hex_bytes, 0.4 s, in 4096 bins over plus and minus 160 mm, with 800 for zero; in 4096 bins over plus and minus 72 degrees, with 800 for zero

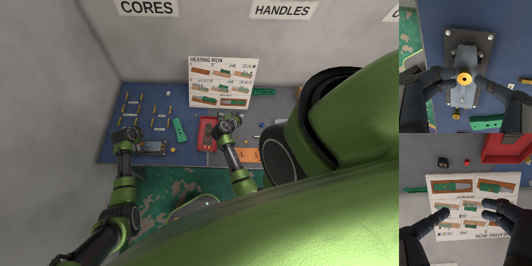R 166 794 532, 0 57 82, -100 3 -2, 53, tips 0 -36 133, 12 35 134, -12 35 134. L -330 896 376, 0 100 -4, 3 4 100, 28, tips 0 23 130, 12 -22 131, -12 -21 130. Base. Head -28 63. Camera 945, 0 89 45, 100 0 0

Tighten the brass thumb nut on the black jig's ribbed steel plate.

8008008008008008009368008008008008008008008008007FC7FF7FF80F80080BDBB8007C580180083F7FF80083980D800800800800800
